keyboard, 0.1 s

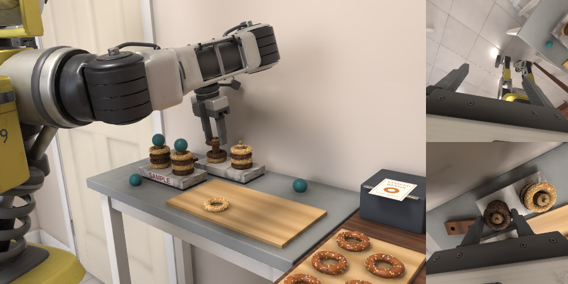R -10 299 1069, 11 99 8, 58 -1 -81, 56. L -496 93 1011, 0 100 0, 92 0 -39, 110. Base. Camera 1233, -2 28 96, 100 6 0

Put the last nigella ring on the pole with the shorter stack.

R> f8 s1 x4
